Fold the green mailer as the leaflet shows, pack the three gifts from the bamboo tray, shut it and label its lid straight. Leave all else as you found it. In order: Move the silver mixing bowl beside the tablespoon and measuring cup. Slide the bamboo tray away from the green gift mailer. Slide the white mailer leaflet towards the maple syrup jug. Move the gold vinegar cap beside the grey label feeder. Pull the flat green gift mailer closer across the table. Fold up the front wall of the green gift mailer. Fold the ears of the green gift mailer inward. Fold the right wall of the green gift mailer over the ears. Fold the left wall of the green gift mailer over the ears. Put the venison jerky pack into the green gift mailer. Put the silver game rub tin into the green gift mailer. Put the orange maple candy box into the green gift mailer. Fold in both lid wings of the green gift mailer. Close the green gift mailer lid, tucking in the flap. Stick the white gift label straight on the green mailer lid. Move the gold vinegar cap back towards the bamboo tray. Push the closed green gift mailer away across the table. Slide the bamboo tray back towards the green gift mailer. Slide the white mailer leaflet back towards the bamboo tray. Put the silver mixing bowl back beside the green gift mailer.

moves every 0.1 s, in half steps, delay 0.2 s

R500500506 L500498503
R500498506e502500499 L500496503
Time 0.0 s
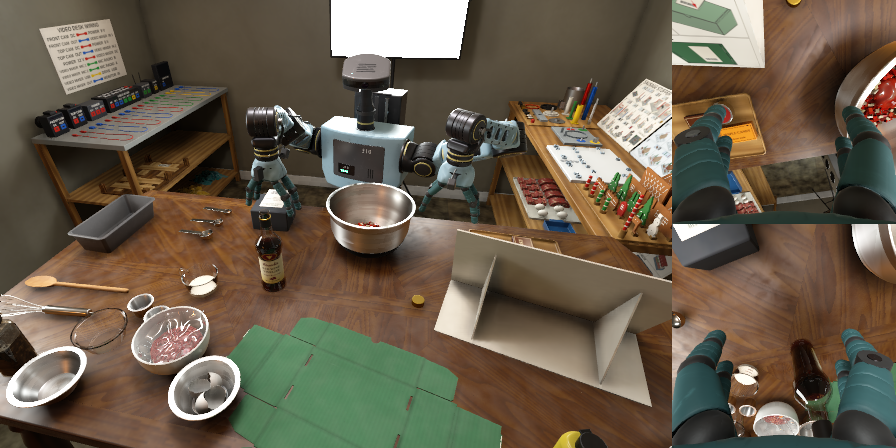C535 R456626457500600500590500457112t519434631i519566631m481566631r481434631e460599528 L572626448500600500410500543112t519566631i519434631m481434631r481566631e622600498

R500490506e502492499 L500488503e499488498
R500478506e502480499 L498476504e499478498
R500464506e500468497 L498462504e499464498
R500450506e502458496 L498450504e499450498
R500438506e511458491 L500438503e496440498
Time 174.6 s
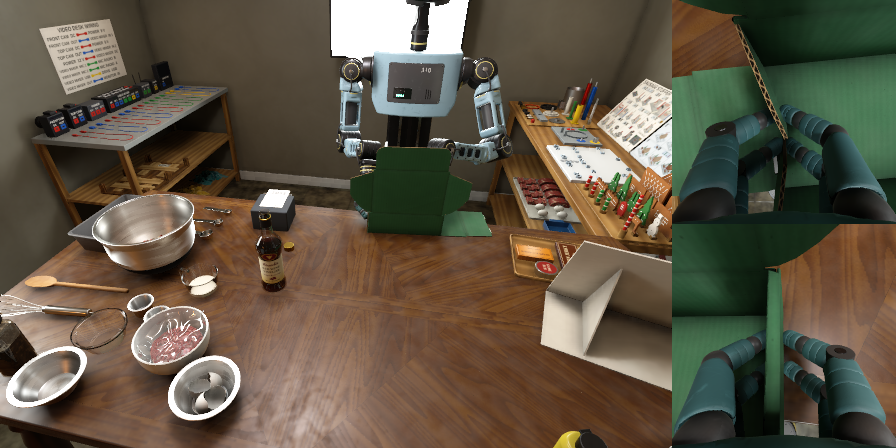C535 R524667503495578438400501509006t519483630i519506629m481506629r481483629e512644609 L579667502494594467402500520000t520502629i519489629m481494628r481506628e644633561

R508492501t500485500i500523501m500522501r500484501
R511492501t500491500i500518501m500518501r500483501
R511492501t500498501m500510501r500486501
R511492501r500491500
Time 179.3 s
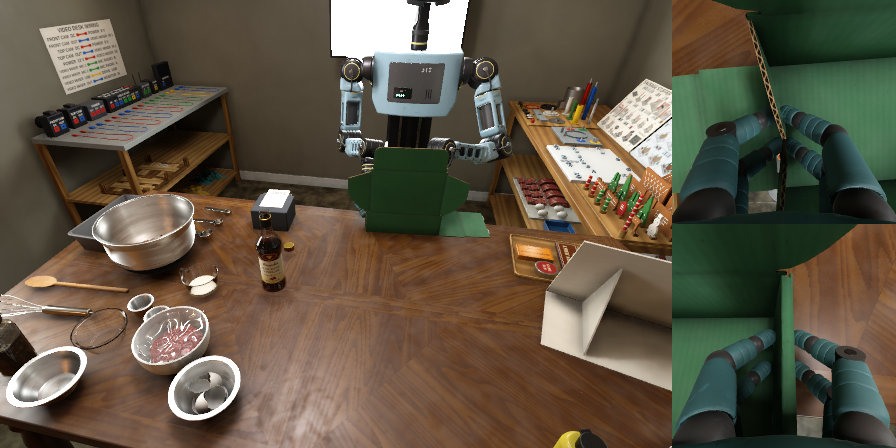C535 R525666504492578438401500512014t519485631i519515630m481514630r481478630e513644610 L579667502493594467402500520000t519502629i519489629m481494628r481506628e644632561

Rr500498500
Rt500502499i500498500m500498500r500502500
Rt500507497i500491497m500491497r500510498
R497508500t500512495i500483493m500483493r500518494 Lt500476482i499538472m499529481
Rt500513494i500482491m500481491r500519493
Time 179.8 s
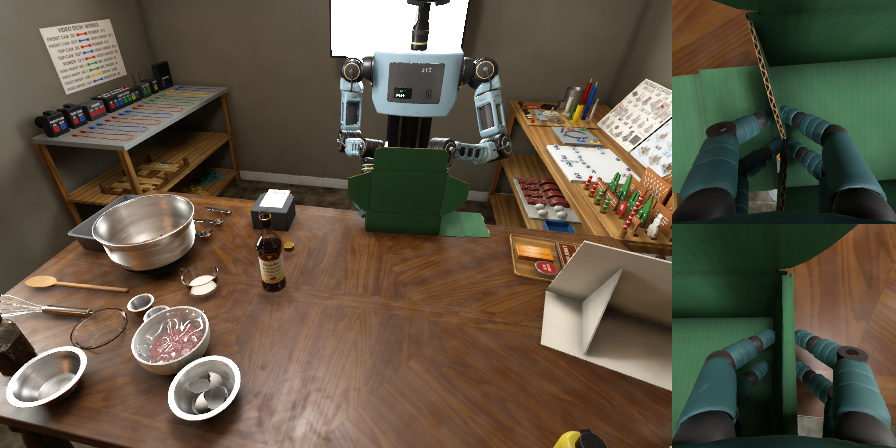C535 R525666504493578438401500512015t519485631i519516630m481515630r481476631e513644610 L579667502493594467402500520000t519502629i519489629m481494628r481506628e644632561

Rt500512495i500482492m500480491r500515494
R500508500494498500500r500508498
Rr500507498
hold
R498508501
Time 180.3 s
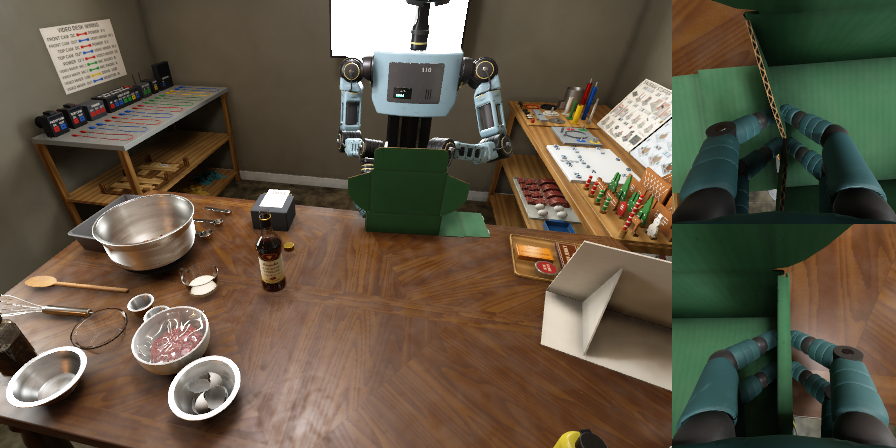C535 R524666504492578438401499512004t519490629i519510629m481510629r481490627e513644610 L579667502493594467402500520000t521502629i519489629m481494628r481506628e644632561

hold
R498510501
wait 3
R498514501t500510496i500486493m500484492
R498518501t500509497i500487494m500485493r500506497
R498522501t500508497i500488495m500486494r500505498
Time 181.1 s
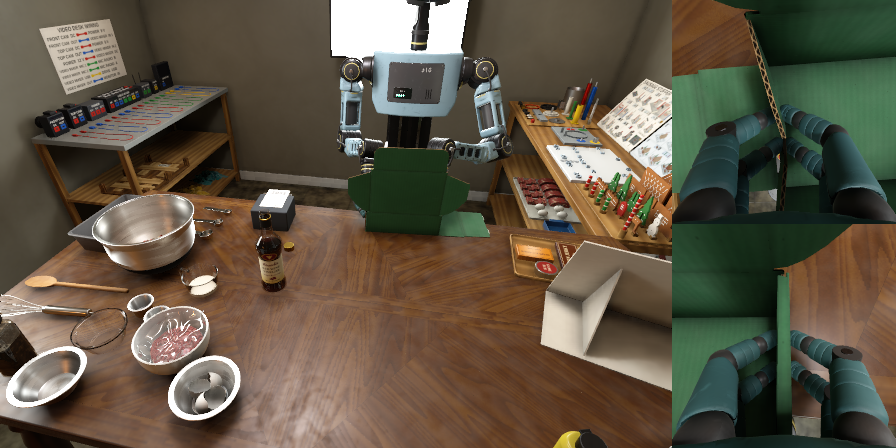C535 R524666504492578438401499512004t519490629i519510629m481510629r481489627e513644610 L579667502493594467402500520000t520502629i519490629m481494628r481506628e644632561

R498526501m500487494r500504498
R500528500i500489495m500488495
R500530500r500504499
hold
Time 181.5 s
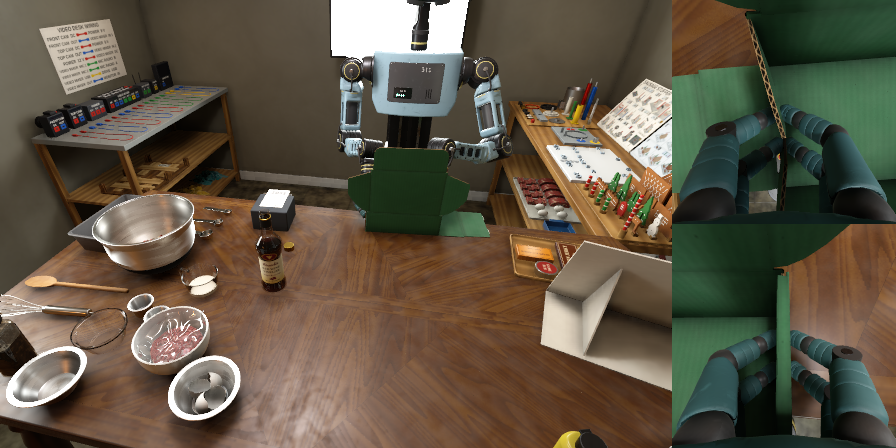C535 R524666504492578438401499512004t519490629i519510629m481510629r481489627e513644610 L579667502493594467402500520000t520502629i519490629m481494628r481507628e644632561

Rr500503499
Ri500490496m500489495
hold
hold
R497520500t499513494i500482491m500481490r500511495 L499500498t499487493i500522489m500516492r500484492
